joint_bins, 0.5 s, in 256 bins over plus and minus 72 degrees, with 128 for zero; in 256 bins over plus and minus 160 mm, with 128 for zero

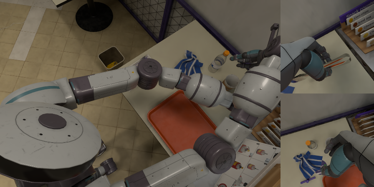R joints 114 13 -49 51 62 -100 74, 958 -41 1109, -28 56 -78, 68 -46 -57, 46, tips 21 25 153, 34 91 155, 9 91 154. L joints 107 -5 -84 49 45 -65 69, 946 -241 856, 0 -11 -99, -100 -9 1, 16, tips 21 -40 152, 34 -76 154, 8 -77 153. Torso joints 403. Base. Camera 287 -149 1884, 21 26 -94, 84 -54 3

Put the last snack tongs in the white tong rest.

128 128 128 128 128 128 128 99 128 128 128 128 128 128 128 128 128 126 152 128 164 132 130 118 3 128 128 128 128 128 128 128 128 128 128 128 128 128
